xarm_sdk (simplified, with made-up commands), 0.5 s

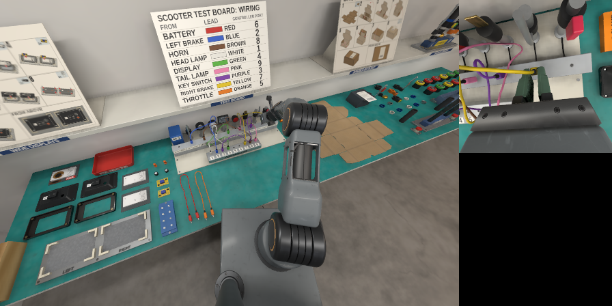R 711 -44 910, 54 20 -82, 35 -94 0, 12. Base. Head 0 55. Camera 12 166 1559, 57 0 -82, 0 -100 0
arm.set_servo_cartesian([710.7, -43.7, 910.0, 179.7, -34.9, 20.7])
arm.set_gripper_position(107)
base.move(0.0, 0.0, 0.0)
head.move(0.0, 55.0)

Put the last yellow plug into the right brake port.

arm.set_servo_cartesian([709.6, -43.1, 885.8, 179.7, -34.9, 20.6])
arm.set_gripper_position(0)
head.move(-0.1, 54.9)
